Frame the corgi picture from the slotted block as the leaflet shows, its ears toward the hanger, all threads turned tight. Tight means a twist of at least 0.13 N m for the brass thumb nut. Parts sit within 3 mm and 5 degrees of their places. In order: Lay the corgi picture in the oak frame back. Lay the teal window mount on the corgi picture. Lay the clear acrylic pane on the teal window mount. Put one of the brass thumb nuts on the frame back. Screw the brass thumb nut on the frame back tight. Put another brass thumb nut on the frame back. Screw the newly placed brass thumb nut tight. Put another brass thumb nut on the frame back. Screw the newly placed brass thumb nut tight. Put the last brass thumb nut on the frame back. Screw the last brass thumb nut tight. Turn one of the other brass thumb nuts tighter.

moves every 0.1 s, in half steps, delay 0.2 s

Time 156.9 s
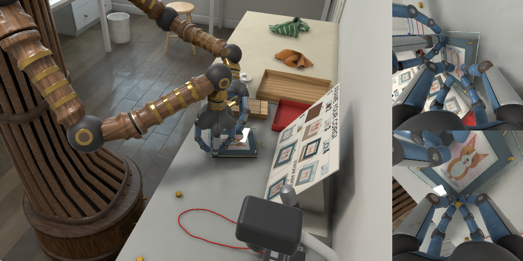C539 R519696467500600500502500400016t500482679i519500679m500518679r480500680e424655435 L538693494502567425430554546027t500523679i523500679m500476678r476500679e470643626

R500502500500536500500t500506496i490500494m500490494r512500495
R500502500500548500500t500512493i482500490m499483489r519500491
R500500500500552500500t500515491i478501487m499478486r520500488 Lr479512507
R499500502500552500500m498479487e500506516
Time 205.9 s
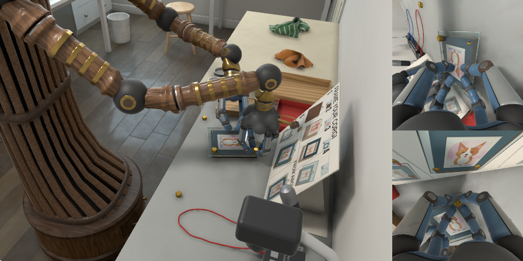C539 R556696467501600500404501471023t500479678i522498678m503521678r479502678e452641463 L538693494502567425430554546027t500523678i523500679m500476678r476500679e469643626

R498498499500498500500i501501500 L494516501t500509503i501500500m500499500
R498492499500484500500 L495496506r478510506
R500484500500464500500t500497500i503501500m500503500r497500500 L495474519503498505500i501500500
R500476500500444500500t500496500i504500500m500504500r496500500 L496458543513488513500t500506502r481509505e516470531
R497468500500430500500 L494454565522478523500t500496499r490506503e523454539
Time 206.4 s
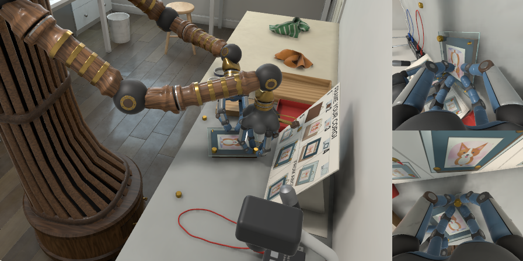C539 R556695467501600500406501466025t500478679i523500679m500523679r477500679e452641463 L538693494501567426430553547031t500527680i524500679m500476678r473501680e469643627

R491464495500418500500 L492460573529472528500t500494498r506497499e526450534
R483468489500412500500e501488464 L489474574533466529500t500494498r516491495e527452527
R463480470500408500500e482508452 L491480575536462529500r517491495
R440490454502408501500e462524446 L491480575535462526500r511495496
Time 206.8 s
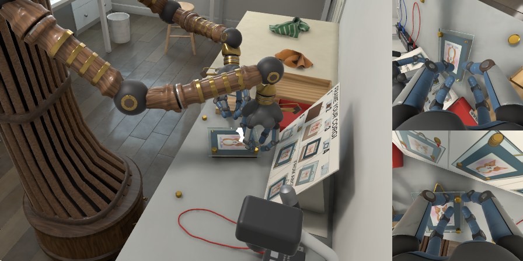C539 R555688467501600500442500419033t500474679i526500679m500526679r474500679e452639457 L537684509501578438414533540032t500527680i525500679m500475678r460507684e473633637

R424500441502408501500e446534443 L491480575535460523500
R420502437502408501500e441534442 L491482575536458522500
R417502438500408503500e440530444 L491482575536458519500
R418502439500408503500e440526446 L492482573536458516500
